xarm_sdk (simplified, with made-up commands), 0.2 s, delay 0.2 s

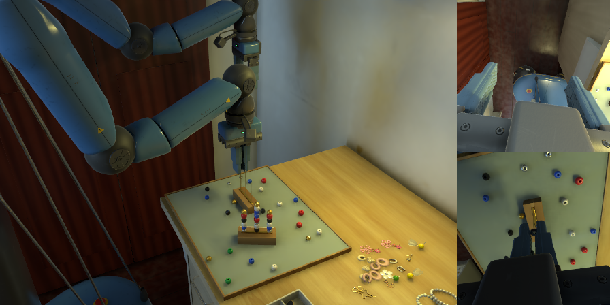R 493 -110 107, 0 0 -100, 100 5 0, 10. L 645 204 197, 0 0 -100, 0 -100 0, 94. Base. Camera 141 -957 695, 30 80 -51, 93 -37 -3
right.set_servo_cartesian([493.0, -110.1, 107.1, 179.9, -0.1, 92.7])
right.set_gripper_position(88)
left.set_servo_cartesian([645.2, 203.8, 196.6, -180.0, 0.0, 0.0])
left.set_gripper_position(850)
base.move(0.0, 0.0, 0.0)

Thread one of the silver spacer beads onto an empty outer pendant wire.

right.set_servo_cartesian([493.1, -110.0, 88.7, 179.9, -0.1, 92.7])
right.set_gripper_position(63)
